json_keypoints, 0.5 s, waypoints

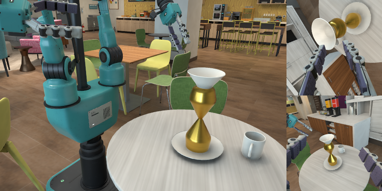R 473 -392 1286, 57 82 -11, 74 -56 -37, 116. L 524 81 1183, 57 -22 -79, -74 29 -61, 42. Camera 909 -752 1311, -53 76 -37, 82 57 1
{"right": {"points": [404.9, -490.4, 1299.0, 422.6, -354.2, 1311.4, 523.2, -430.5, 1260.8]}, "left": {"points": [455.2, 107.5, 1278.1, 501.1, 89.7, 1164.4, 546.7, 72.0, 1202.5]}}

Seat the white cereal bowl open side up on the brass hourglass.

{"right": {"points": [405.0, -490.9, 1299.4, 422.8, -354.7, 1311.7, 523.2, -431.1, 1261.1]}, "left": {"points": [453.8, 107.9, 1279.6, 499.7, 89.9, 1165.9, 545.3, 72.3, 1204.0]}}
